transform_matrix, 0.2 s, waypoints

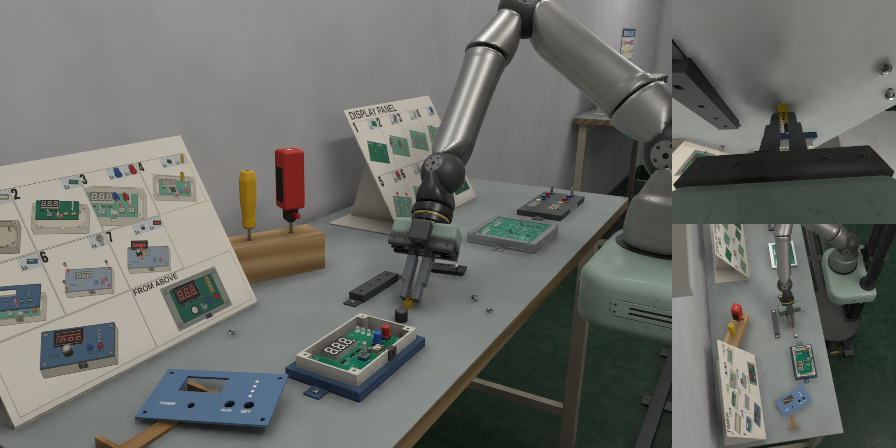R 363 314 20, -9 64 -76, -99 -15 0, 10. Base. Camera -91 1180 422, 55 -79 -28, -82 -57 0
matrix: 0.113 -0.989 -0.092 0.363 -0.756 -0.146 0.638 0.314 -0.645 -0.002 -0.764 0.020; gripper: 0.010
base: 0.000 0.000 0.000

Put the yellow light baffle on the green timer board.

matrix: 0.139 -0.984 -0.115 0.360 -0.752 -0.181 0.634 0.318 -0.645 -0.002 -0.765 0.030; gripper: 0.000
